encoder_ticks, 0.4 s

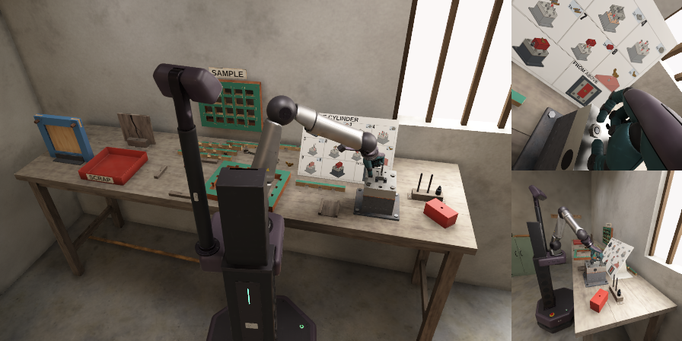R joints 43 25 -29 97 55 42 -90, 346 -454 136, -5 -17 -98, 96 -29 0, 12, tips 12 29 107, 18 67 108, 6 45 64, -10 43 57, -22 42 51. Torso joints 593. Base. Camera -972 -185 1055, 81 13 -57, 12 -99 -5
2540,2328,1723,3147,2676,2520,1029,12,12,29,107,18,67,108,6,45,64,-10,43,57,-22,42,51,593,0,0,2048

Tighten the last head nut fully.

2580,2311,1730,3102,2648,2636,974,14,17,27,107,18,67,108,6,44,73,-10,42,63,-22,39,59,593,0,0,2048
